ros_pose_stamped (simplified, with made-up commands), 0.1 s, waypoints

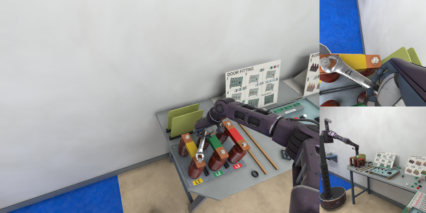R 461 -269 187, -25 -23 -94, 50 80 -33, 5, tips 14 26 91, 15 49 90, 5 38 53, -9 36 48, -18 32 46. Base. Head -9 49. Camera 129 -15 821, 65 -10 -75, -15 -99 0
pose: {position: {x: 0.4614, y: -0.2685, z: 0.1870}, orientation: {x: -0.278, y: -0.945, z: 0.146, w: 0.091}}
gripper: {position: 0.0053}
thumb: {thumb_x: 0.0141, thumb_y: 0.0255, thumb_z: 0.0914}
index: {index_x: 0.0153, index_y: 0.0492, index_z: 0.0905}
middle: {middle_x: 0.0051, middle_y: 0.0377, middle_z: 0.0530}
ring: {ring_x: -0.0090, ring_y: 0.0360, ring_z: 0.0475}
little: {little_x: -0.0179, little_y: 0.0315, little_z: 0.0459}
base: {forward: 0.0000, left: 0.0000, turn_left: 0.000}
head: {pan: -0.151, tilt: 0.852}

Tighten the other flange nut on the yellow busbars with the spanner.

pose: {position: {x: 0.4484, y: -0.2677, z: 0.1863}, orientation: {x: -0.286, y: -0.941, z: 0.150, w: 0.097}}
gripper: {position: 0.0000}
thumb: {thumb_x: 0.0155, thumb_y: 0.0351, thumb_z: 0.0856}
index: {index_x: 0.0166, index_y: 0.0421, index_z: 0.0875}
middle: {middle_x: 0.0051, middle_y: 0.0367, middle_z: 0.0545}
ring: {ring_x: -0.0087, ring_y: 0.0357, ring_z: 0.0471}
little: {little_x: -0.0174, little_y: 0.0315, little_z: 0.0461}
base: {forward: 0.0002, left: 0.0006, turn_left: -0.001}
head: {pan: -0.148, tilt: 0.852}
